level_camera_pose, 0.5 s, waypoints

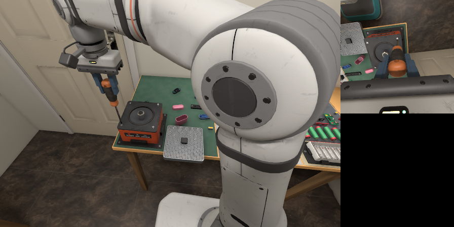R -190 306 376, 0 100 0, -99 0 14, 31. Base. Head 8 48. Camera 579, 0 74 67, 100 0 0
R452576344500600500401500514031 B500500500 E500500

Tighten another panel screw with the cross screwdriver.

R452576344500600500447500415022
